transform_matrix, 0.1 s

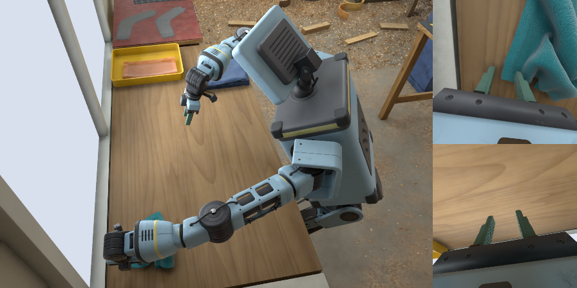R 566 -39 162, 23 11 -97, -41 91 1, 44. L 599 557 22, 1 -18 -98, -95 -30 4, 41. Base. Camera 203 964 1198, 15 -64 -75, -97 -23 0
right matrix: -0.881 -0.411 0.232 0.566 -0.395 0.911 0.114 -0.039 -0.259 0.009 -0.966 0.162; gripper: 0.044
left matrix: 0.307 -0.952 0.010 0.599 -0.937 -0.304 -0.175 0.557 0.170 0.045 -0.984 0.022; gripper: 0.041
base: 0.000 0.000 0.000

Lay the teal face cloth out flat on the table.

right matrix: -0.881 -0.413 0.233 0.566 -0.397 0.911 0.114 -0.039 -0.259 0.008 -0.966 0.162
left matrix: 0.307 -0.952 0.010 0.599 -0.937 -0.304 -0.176 0.557 0.170 0.045 -0.984 0.020
